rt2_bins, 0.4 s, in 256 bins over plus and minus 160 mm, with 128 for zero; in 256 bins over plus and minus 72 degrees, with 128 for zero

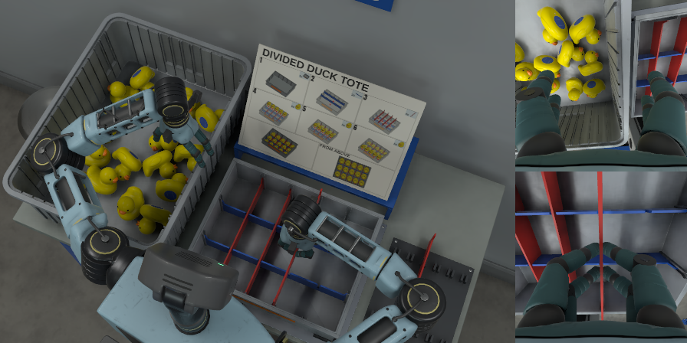R 375 -56 124, 2 0 -100, 14 -99 0, 0, tips 18 -6 130, 19 7 131, -19 7 131, -19 -6 130. L 410 291 255, 0 0 -100, 0 -100 0, 112, tips 19 66 131, 19 -66 131, -19 -66 131, -19 66 131. Base. Camera -103 -261 1699, 34 23 -91, 53 -85 -1

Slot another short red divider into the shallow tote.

0 128 128 122 128 128 128 255 128 128 128 128 128 128 128 128 128 128 128 128 128 128 128 128 128 128 0 128 128 128 128 128 128 128 128 128 128 128 128 128 128 128
